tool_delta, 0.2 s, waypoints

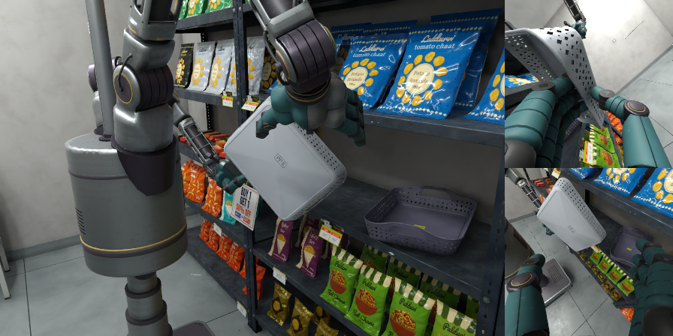R 132 183 934, 14 51 85, 99 -5 -13, 202, tips 0 -119 232, 37 116 235, 0 116 235, -37 116 235. L -40 422 1343, 37 -22 -90, -59 70 -41, 0, tips 0 18 229, 37 -12 235, 0 -8 233, -37 -4 233. Camera 1518, -1 29 96, 100 4 0

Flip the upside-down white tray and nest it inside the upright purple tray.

R500500500t500500500i500500500m500500500r500500500 L486489518492492516500t500483492i500514494m500507497r500505498
